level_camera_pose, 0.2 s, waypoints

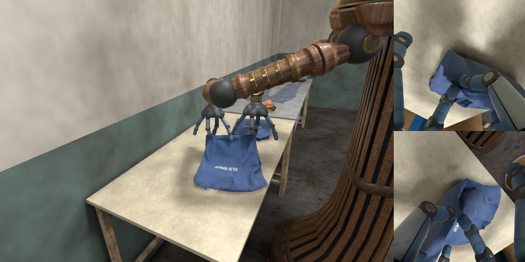R 284 504 1093, -6 98 -19, -50 -19 -84, 0, tips 0 -10 174, 116 0 177, 0 7 172, -121 0 175. L 58 520 1151, -7 98 -19, 50 20 84, 2, tips 0 12 175, 116 0 177, 0 -10 175, -115 0 177. Base. Camera 1492, -2 39 92, 100 6 0
R571626523494598481450481416000t500500500i500500500m500500500r500500500 L515630538493598481550520584002t500500500i500500500m500500500r500500500 B500500500

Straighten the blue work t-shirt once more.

R569623519494598483448483416000t500516489m500479484 L513626535495598483551517584000t500481487m500527480
